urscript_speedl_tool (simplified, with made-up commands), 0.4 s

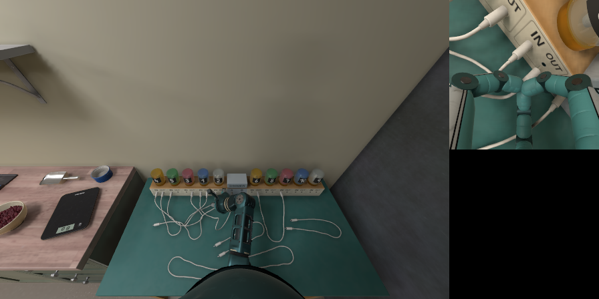R -17 760 428, -15 76 63, 92 -13 38, 0, tips 0 -10 138, 4 3 134, -9 5 138. Base. Head 17 43. Camera 801, 0 68 73, 100 0 0

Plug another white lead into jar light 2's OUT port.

speedl(in_tool([0.023, 0.013, 0.019, 0.01, -0.02, 0.00]), a=5)
rq_move(220)
set_thumb([0.000, 0.000, 0.000])
set_index([0.000, 0.000, 0.000])
set_middle([0.000, 0.000, 0.000])
set_base([0.000, 0.000, 0.000])
set_head([0.00, 0.00])
